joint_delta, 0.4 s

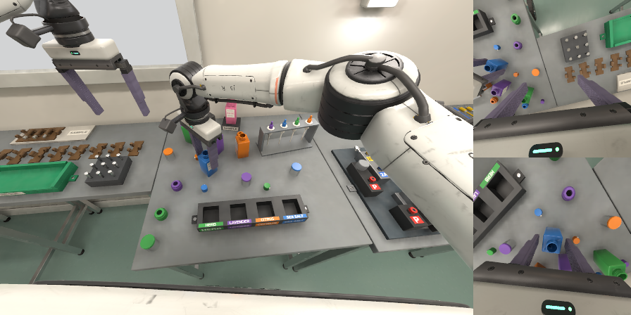R joints 97 -15 -106 53 -74 80 -73, 485 117 71, 0 0 -100, 67 75 0, 66. L joints 106 48 -92 73 98 -103 25, 536 352 218, 0 0 -100, 0 100 0, 128. Torso joints 371. Base. Camera 147 3 486, 64 3 -77, 4 -100 0

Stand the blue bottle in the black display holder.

R500500500501500499501474 B500500500
